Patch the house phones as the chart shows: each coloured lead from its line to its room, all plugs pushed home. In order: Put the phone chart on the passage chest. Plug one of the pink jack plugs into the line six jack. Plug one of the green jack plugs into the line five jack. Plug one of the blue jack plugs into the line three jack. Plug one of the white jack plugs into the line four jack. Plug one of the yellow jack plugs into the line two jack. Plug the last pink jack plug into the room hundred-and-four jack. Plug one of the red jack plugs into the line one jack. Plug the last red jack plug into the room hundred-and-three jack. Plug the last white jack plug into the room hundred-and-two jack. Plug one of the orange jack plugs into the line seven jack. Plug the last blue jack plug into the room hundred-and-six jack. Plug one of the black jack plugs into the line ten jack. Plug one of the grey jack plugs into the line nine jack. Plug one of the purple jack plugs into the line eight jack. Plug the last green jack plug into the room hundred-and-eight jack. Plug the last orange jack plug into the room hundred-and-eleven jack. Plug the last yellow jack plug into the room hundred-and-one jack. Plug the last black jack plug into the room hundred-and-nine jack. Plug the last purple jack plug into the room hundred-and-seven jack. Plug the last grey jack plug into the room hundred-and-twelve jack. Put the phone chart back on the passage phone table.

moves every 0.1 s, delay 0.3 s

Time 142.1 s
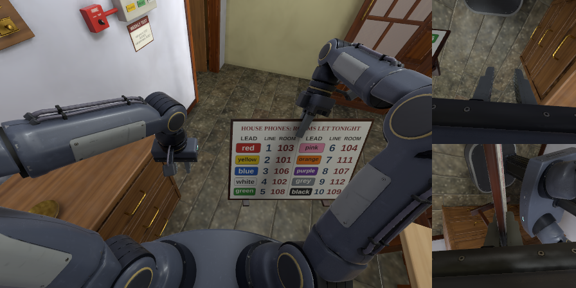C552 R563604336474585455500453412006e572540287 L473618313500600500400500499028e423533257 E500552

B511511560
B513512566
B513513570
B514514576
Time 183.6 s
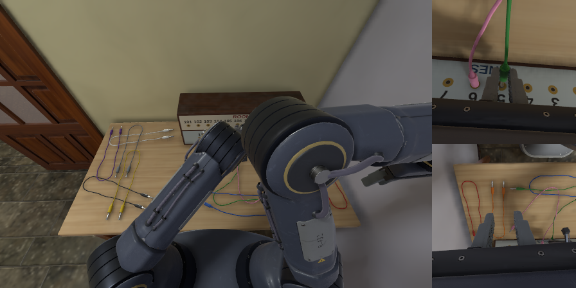C552 R596600295499599511401500490029e520539276 L525677386498587550400500496012e502575302 E500552

L499499499
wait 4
L499499498
hold
hold
hold
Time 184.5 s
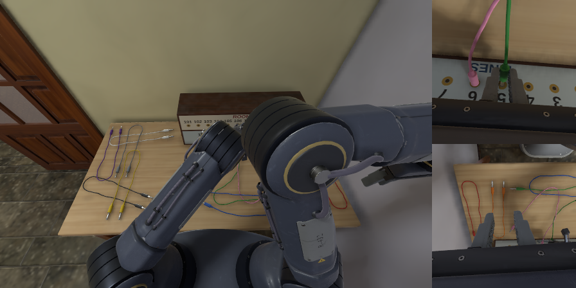C552 R596600295499599511401500490029e520539276 L525677387498587550400500497012e502576303 E500552

L498499504
L498499508
L498499510
L498499511
L498499512
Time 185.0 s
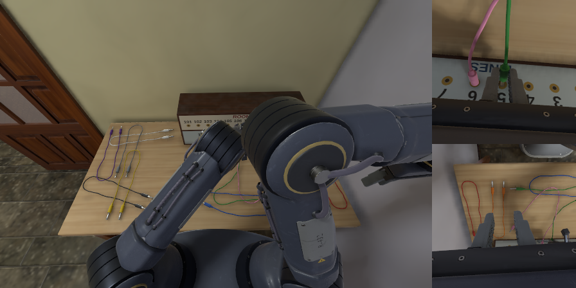C552 R596600295499599511401500490029e520539276 L525677388498587550400499497012e501576304 E500552

L498498512
L498498514
L498498516503500499500
L498498513
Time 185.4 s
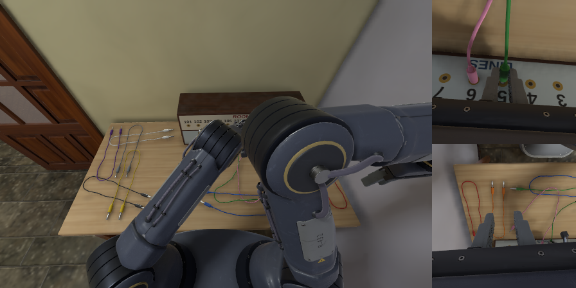C552 R596600295499599511401500490029e520539277 L525678391498588548400499497013e500578307 E500552

L498498510
hold
hold
hold
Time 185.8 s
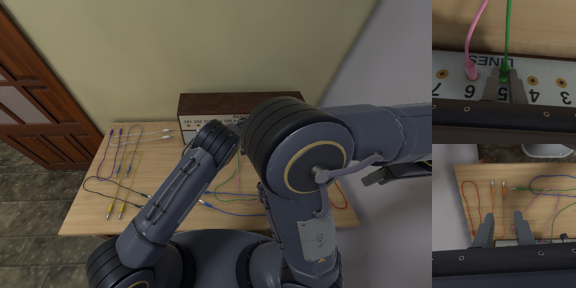C552 R596600295499599511401500490029e520539277 L525677394498588548400500497012e499579309 E500552

L498498506
L498498502
L498498500
L498498498502500500516
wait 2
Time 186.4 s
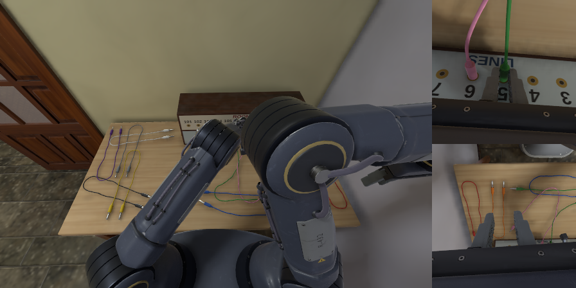C552 R596600295499599511401500490029e520539276 L525677393498587549400500497012e499579308 E500552

hold
hold
hold
L500489493
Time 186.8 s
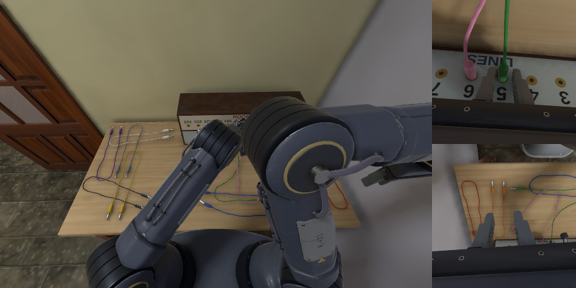C552 R596600295499599511401500490029e520539276 L525677393498587550400500497029e500578307 E500552

L500481487
L500483489e492483496
L498494495e486492507
Le483497513
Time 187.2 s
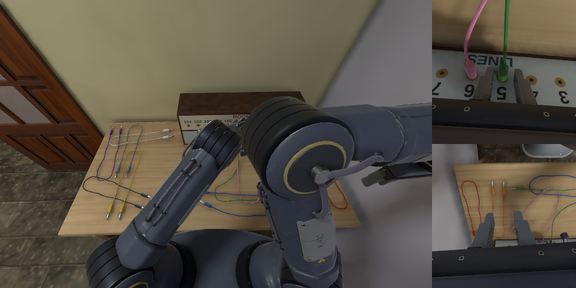C552 R596600295499599510401500490029e520539276 L525676392498587550400500497028e500577306 E500552

Le482498513
Le482499513
Le481501514
Le480502514
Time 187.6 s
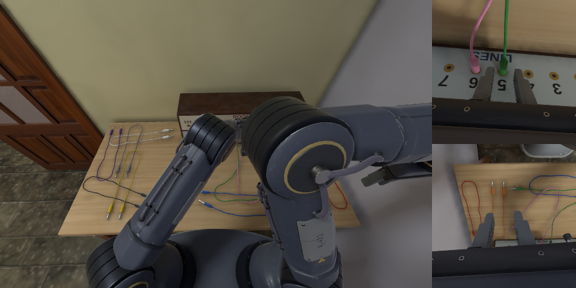C552 R597600295499599511401500490029e520539276 L525672389498587550400500497028e494572308 E500552

L499497497500499500500e481501512
L496490487500495500500e489490500
L492482475500490500500
L485485462500481500500
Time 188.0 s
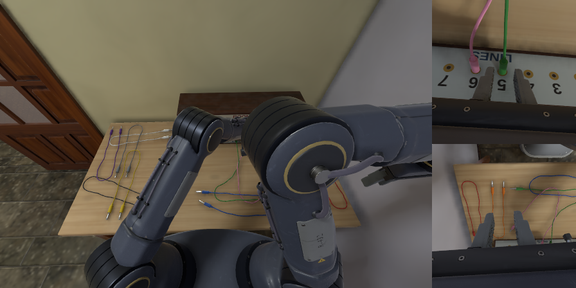C552 R596600295499599511401500490029e520539276 L525672389498587550400500496028e486572313 E500552

L477492453500472500500
L472498448500467500500
L469499445500463500500
L469500443500462500500
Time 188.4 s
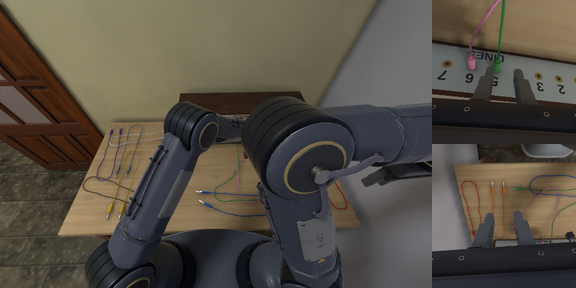C552 R597600295499599511401500490029e520539276 L522667381491587549402500482028e487565307 E500552

L470500443500462500500e508490480
L470500441499462500500e500490487
L470500442499462500500e495490492
L473500446499465500500e493491495
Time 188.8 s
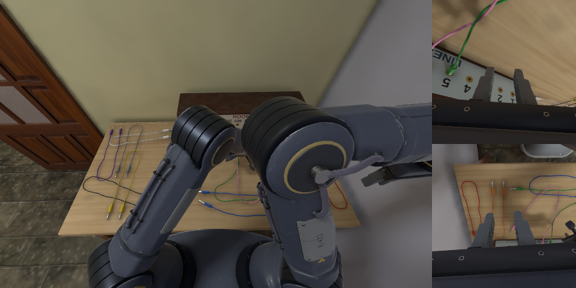C552 R596600295499599510401500490029e520539276 L510667359469586540422501438028e494558295 E500552

L476500451499469501500e493492496
L482500461499476501500e495494497
L488500472499482500500
L494500485
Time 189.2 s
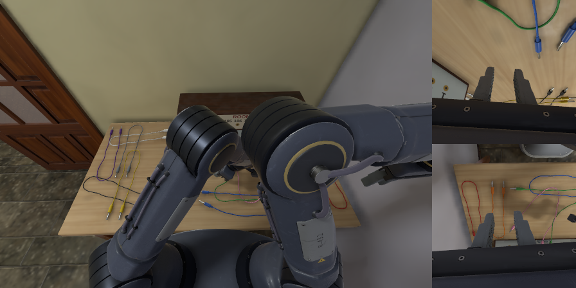C552 R597600295499599511401500490029e520539276 L498667334453587517468501405028e492553290 E500552

L497500494500496500500
L499499498
hold
L498501499
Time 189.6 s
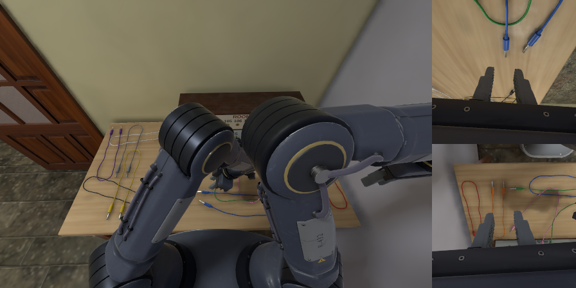C552 R597600295499599511401500490029e520539276 L494667324451587506488500401028e492552289 E500552

L494511500500499500500
L490523501500497500500
L486533502500496500500
L485537502500496500500
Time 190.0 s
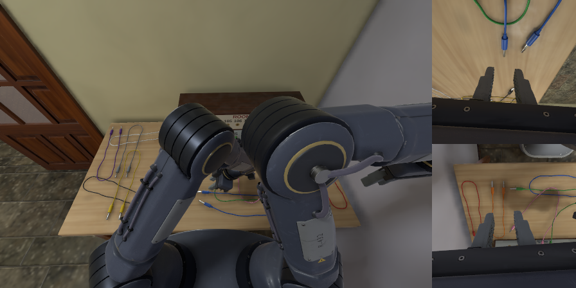C552 R596600295499599511401500490029e520539276 L494667324450587506489501401028e492552289 E500552

L488533501500497500500
L494527500500498499500
L497523500
L499519499
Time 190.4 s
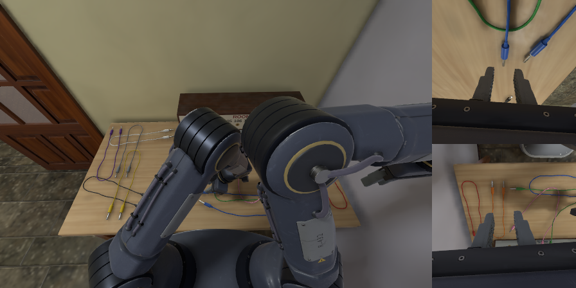C552 R596600295499599511401500490029e520539276 L489679325450586503494500400028e496559294 E500552

L499511499
hold
hold
L499500499500500500471
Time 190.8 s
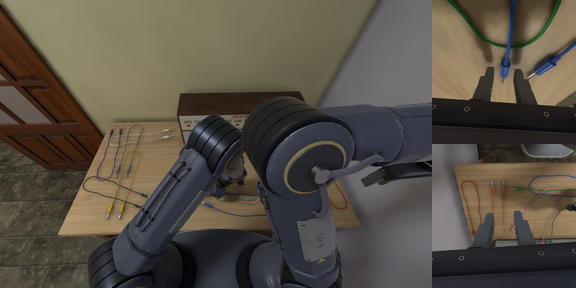C552 R596600295499599511401500490029e520539276 L487690325450587502496500400028e500567298 E500552

hold
hold
hold
hold
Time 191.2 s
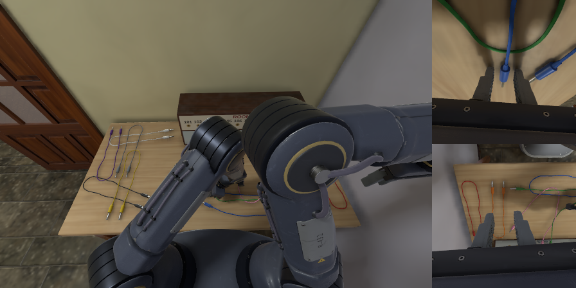C552 R596600295499599511401500490029e520539276 L487691325450587502496500400027e500568298 E500552

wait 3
L500486499
L500472500500501500500e485479494
L501462506500505500500
L502463513500511500500
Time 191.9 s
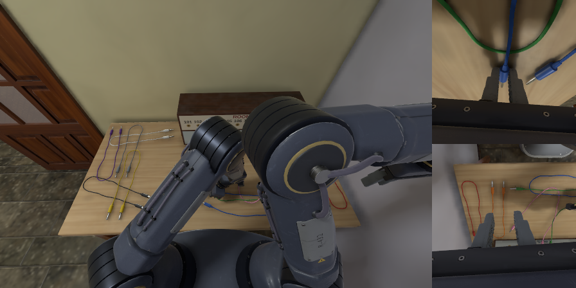C552 R596600295499599511401500490029e520539276 L487691325450587502496500400012e500568298 E500552

L506472525500522500500
L509483536500533500500
L511491542500538500500
L512493542501538500500
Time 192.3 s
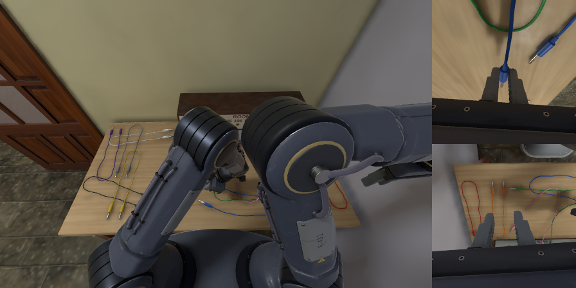C552 R597600295499599511401500490029e520539276 L488678328451587506489500401012e494558295 E500552

L512493541501537500500
L513493541501538500500
L513494541501538500500e481498513
L514494541500538499500e477499517
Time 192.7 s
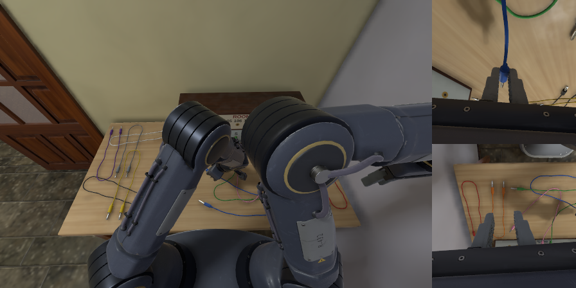C552 R596600295499599511401500490029e520539276 L492673344459587528442500418012e491555294 E500552

L513495539500536499500e474501519
L513497538500534499500
L509506533501525500500
L504514528501514500500
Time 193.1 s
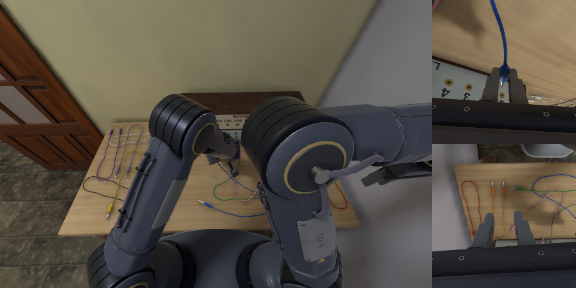C552 R597600295499599511401500490029e520539276 L499670364483587546406500466012e481555301 E500552

L502519522500506500500
L500517517
L499511509
L499503502
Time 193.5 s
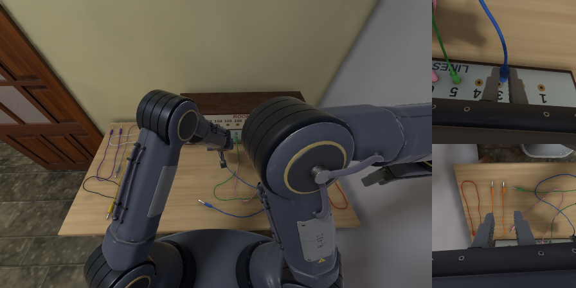C552 R597600295499599511401500490029e520539276 L502672376497587550400499495012e476559308 E500552

hold
L499499499
hold
L499500502
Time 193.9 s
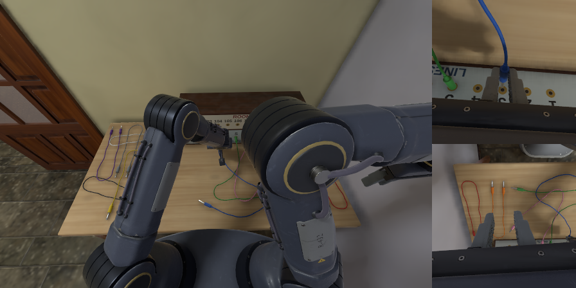C552 R597600295499599511401500490029e520539276 L502677381498587550400500497012e476564312 E500552

L498499505
L498499507
L498499508
L499499506
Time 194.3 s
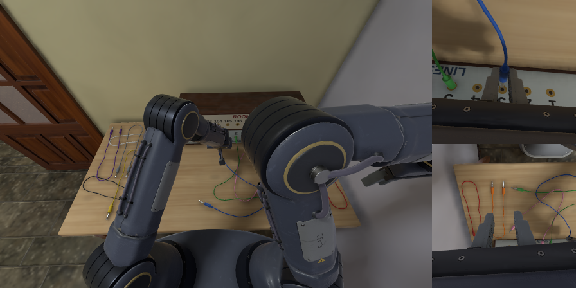C552 R597600295499599511401500490029e520539276 L502677382498587550400500497012e476564313 E500552

L499499505
L500499504
L499499504
hold
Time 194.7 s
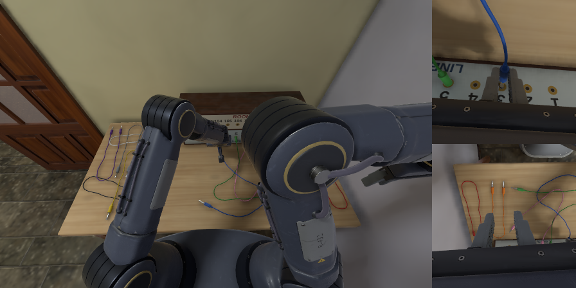C552 R597600295499599511401500490029e520539276 L501677385498587550400500497012e474566314 E500552

hold
hold
L499499503
L499499507
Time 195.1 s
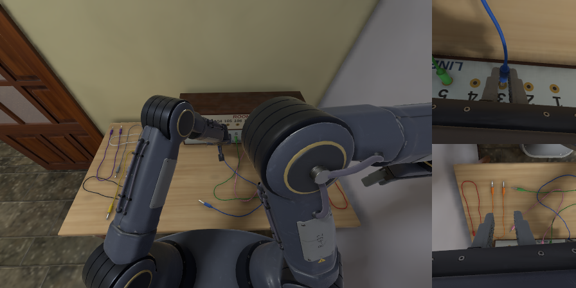C552 R597600295499599511401500490029e520539276 L501677386498587550400500497012e473567315 E500552

L499499510
L499499512
L499499512
L499499513
L499499515
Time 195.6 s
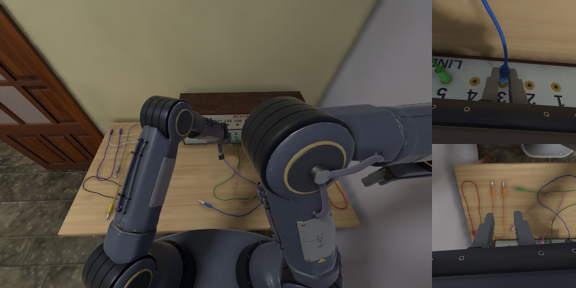C552 R597600295499599511401500490029e520539276 L501677389498587549400500497012e471568318 E500552

L499498513
L499498510
L499498512
L499498512503500499500
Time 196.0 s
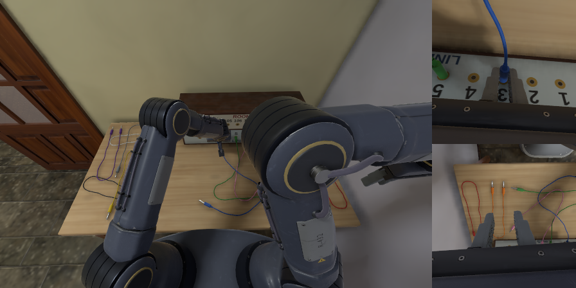C552 R597600295499599511401500490029e520539276 L501677392498587549400499497012e470570319 E500552

hold
hold
L499498507
L499498503
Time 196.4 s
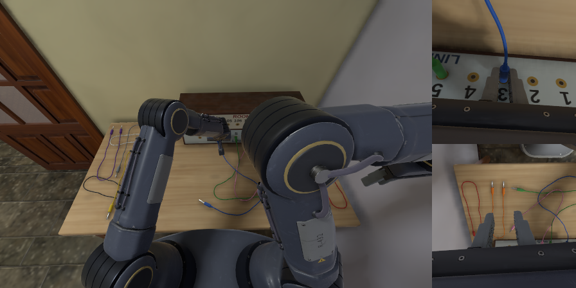C552 R597600295499599511401500490029e520539277 L501678393498588547400499497013e469571321 E500552

L499498501
L499499499502500500516
hold
hold
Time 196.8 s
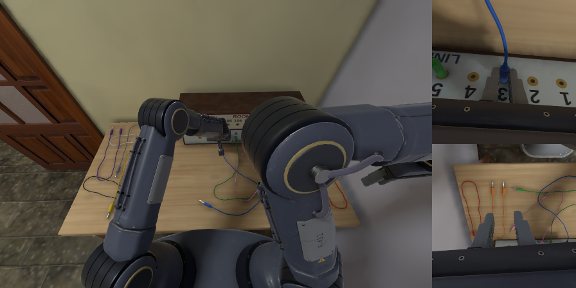C552 R597600295499599511401500490029e520539276 L501678392498588548400500497012e469571320 E500552

hold
hold
hold
L500499499
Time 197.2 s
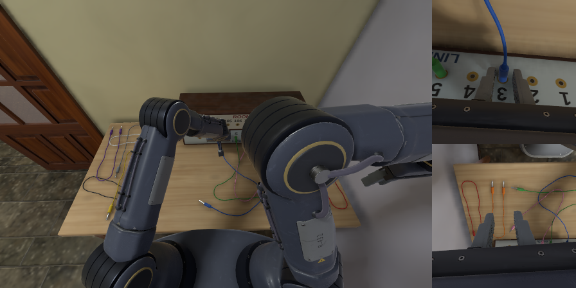C552 R597600295499599511401500490029e520539276 L501678392498587549400500496029e470570319 E500552

hold
L501499499
hold
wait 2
L499488491
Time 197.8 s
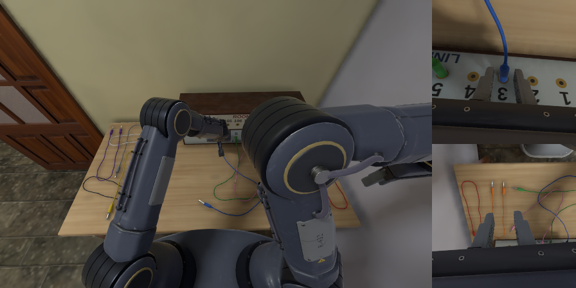C552 R597600295499599511401500490029e520539276 L501677392498587550400500497028e471570318 E500552

L497476483500501500500
L489471476500504500500e480471485
L478474473498509500500e468471485
L462483471497514500500e453473487
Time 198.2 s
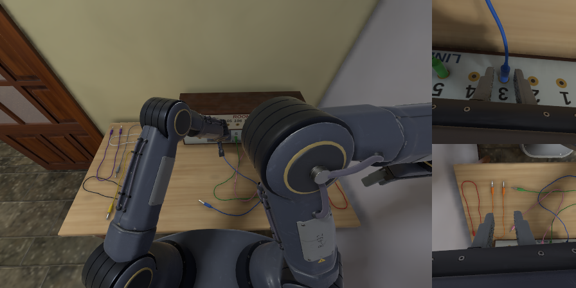C552 R597600295499599510401500490029e520539276 L501676391498587550400500497028e471568317 E500552

L449489468496519500500e438478487
L442493467495522501500
L440493469495523501500
L441493477495522502500
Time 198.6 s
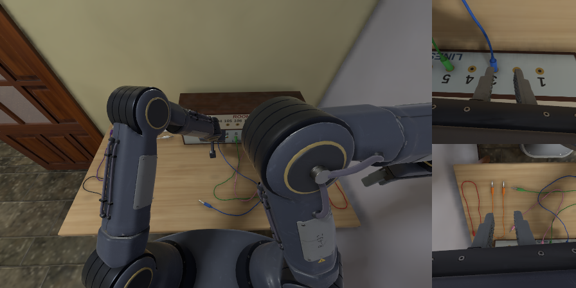C552 R597600295499599511401500490029e520539276 L490666379505588547401500512028e452554309 E500552

L443494486495521502506
L441494497495522503500
L437493507496523503500
L438493519496523502500
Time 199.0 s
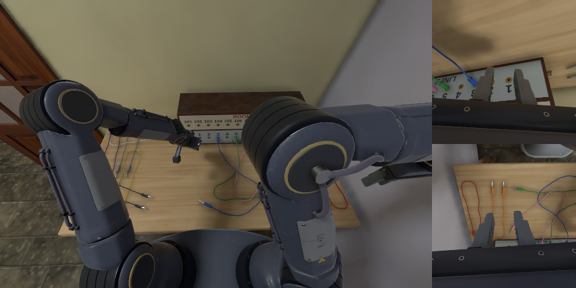C552 R597600295499599511401500490029e520539276 L470663369516591539408500538028e428552304 E500552

L440493530496522503500
L444493538497521503500
L448494541498520503500e487541520
L448494541498519504500e496542526
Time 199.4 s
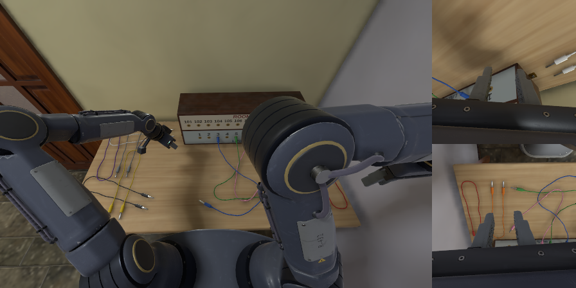C552 R597600295499599511401500490029e521539276 L442660373524594525427500568034e398567298 E500552

L452495539498517504500
L460495534499515504500
L470496526500511503500
L480497516500508503500
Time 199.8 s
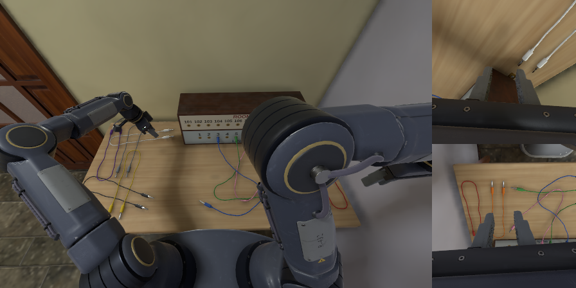C552 R597600295499599511401500490029e521539276 L422658387526595516445501584034e395579304 E500552

L491498507
hold
hold
hold
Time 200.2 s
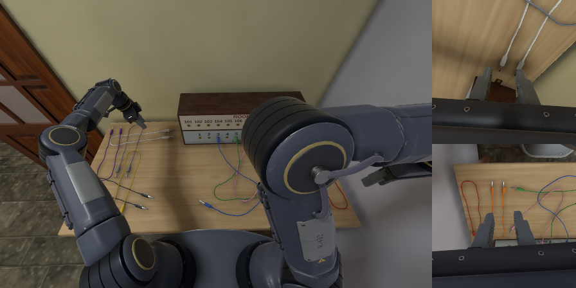C552 R597600295499599511401500490029e520539276 L409657398525596510460501592034e400591314 E500552

hold
hold
L502499500
hold
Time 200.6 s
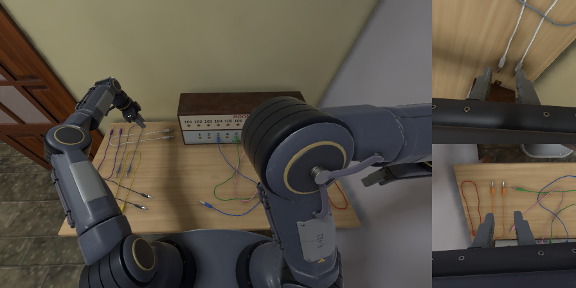C552 R597600295499599511401500490029e520539276 L408657399524597510461500592034e401592315 E500552

hold
hold
L510509502502503496493
L521520507503507493500
L530532510503510489500
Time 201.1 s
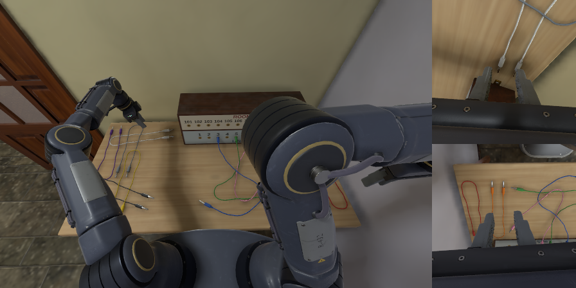C552 R597600295499599511401500490029e520539276 L408657399524597510461500592034e401592316 E500552

L535537512504512487500
L535540512504512487500
L532540511504511489500
L520537506502507493500
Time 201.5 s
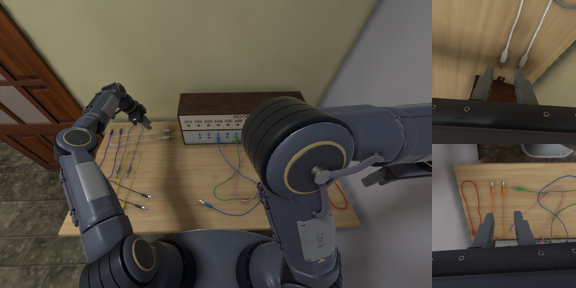C552 R597600295499599511401500490029e520539276 L417666403536593510471501596027e404603320 E500552

L509534501
L502527499
L500522499
L500514498
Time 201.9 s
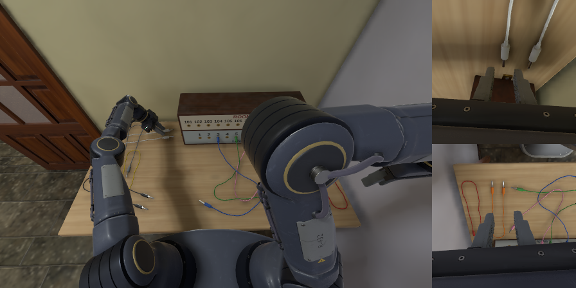C552 R597600294499599511401500490029e520539276 L428683406549587508484500599027e416620326 E500552

hold
hold
L500498499500500500472
hold
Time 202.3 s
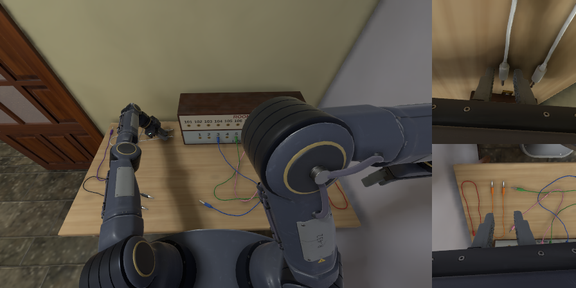C552 R597600294499599511401500490029e520539276 L428691407549587508484500599027e422626328 E500552

hold
L501499498500500500500
hold
hold
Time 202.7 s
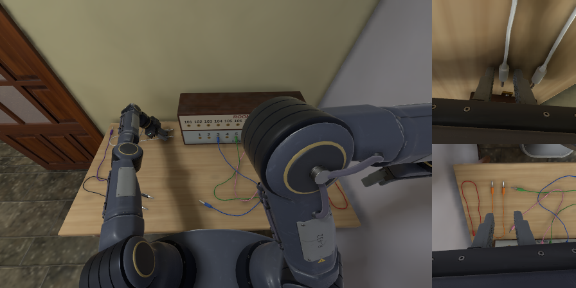C552 R597600294499599511401500490029e520539276 L428691407549587508484500599027e422626328 E500552

hold
hold
hold
L501491496
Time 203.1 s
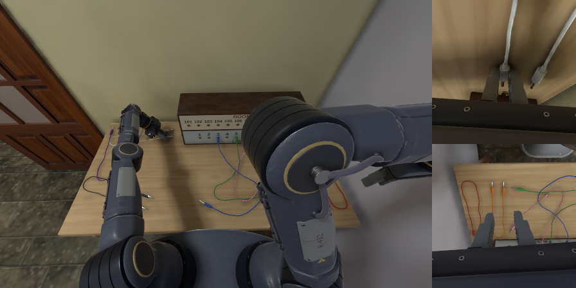C552 R597600295499599511401500490029e520539276 L428691407549587508484500599012e422626328 E500552

L501484493
L499479490
L503474486501499500500
L507468481500497500500e462465477
L514471475500494500500
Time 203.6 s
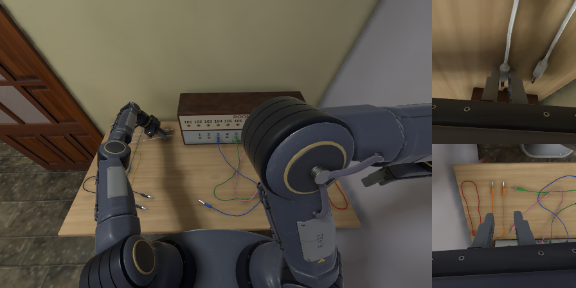C552 R597600294499599511401500490029e521539276 L428686405549587508484500599012e411618324 E500552

L524481472500490499500
L532489469500487499500
L539493464500483499500
L543495460499481500500
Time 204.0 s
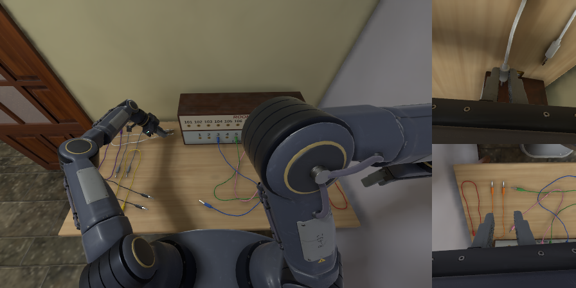C552 R597600295499599511401500490029e521539276 L432677398548587512477499597012e399607317 E500552

L546495458499480499500
L546495460500480499500
L545496465500480500500
L545497469499480500500
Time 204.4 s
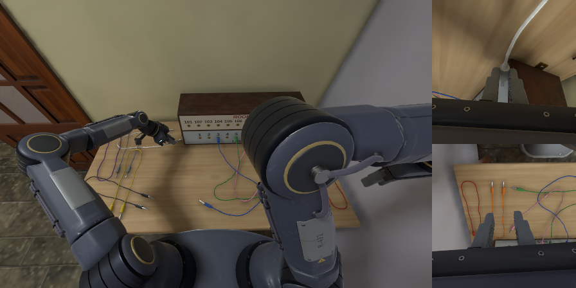C552 R597600295499599510401500490029e521539276 L447674383544587524453499589012e392590307 E500552

L541497478499482500500
L537496485500483500500
L535496489500484500500
L535496491500483500500
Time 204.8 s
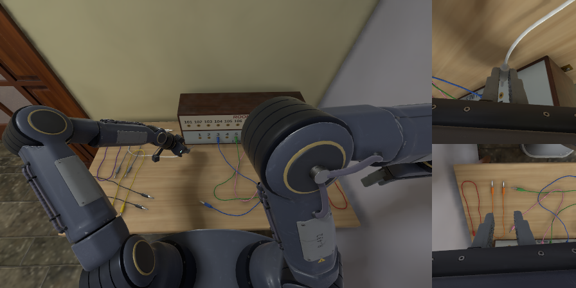C552 R597600295499599511401500490029e520539276 L465673370536587535431500572012e406569307 E500552

L536496495500482500500
L537495499500481500500
L542495503500479500500
L549495508500476501500
